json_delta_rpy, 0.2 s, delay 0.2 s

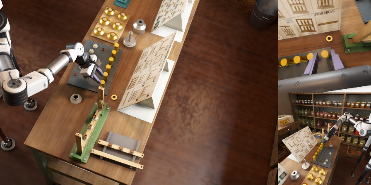R 705 90 918, 56 3 -83, 6 -100 0, 35. Base. Camera 1015 -739 2404, -6 49 -87, 94 32 12

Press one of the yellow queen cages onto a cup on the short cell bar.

{"arm": {"position": {"x": -0.1, "y": 0.0, "z": -0.5}}}
